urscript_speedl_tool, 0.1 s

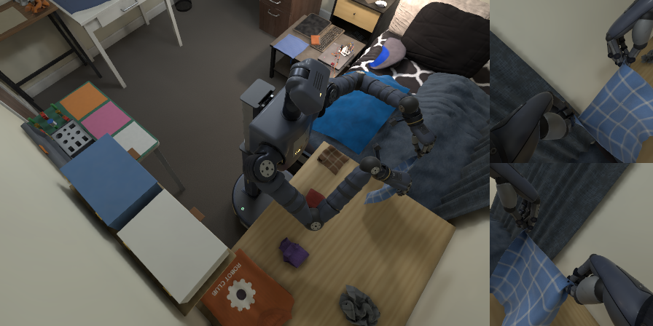R 613 1038 391, 36 93 -9, 90 -37 -23, 0, tips 14 45 123, 22 51 126, 5 51 125, -13 47 122, -28 49 110. L 735 1036 543, 19 93 -32, -46 37 81, 0, tips 16 -57 119, 21 -62 128, 5 -44 120, -12 -48 122, -27 -49 109. Base. Camera 1310, -3 90 44, 100 3 0

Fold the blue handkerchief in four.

speedl(in_tool([0.000, 0.000, 0.000, 0.00, 0.00, 0.00]), a=5) # right
rq_move(255) # right
set_thumb([0.000, 0.000, 0.000]) # right
set_index([0.000, 0.000, 0.000]) # right
set_middle([0.000, 0.000, 0.000]) # right
set_ring([0.000, 0.000, 0.000]) # right
set_little([0.000, 0.000, 0.000]) # right
speedl(in_tool([0.000, 0.000, 0.000, 0.00, 0.00, 0.00]), a=5) # left
rq_move(255) # left
set_thumb([0.000, 0.000, 0.000]) # left
set_index([0.000, 0.000, 0.000]) # left
set_middle([0.000, 0.000, 0.000]) # left
set_ring([0.000, 0.000, 0.000]) # left
set_little([0.000, 0.000, 0.000]) # left
set_base([0.000, 0.000, 0.00])
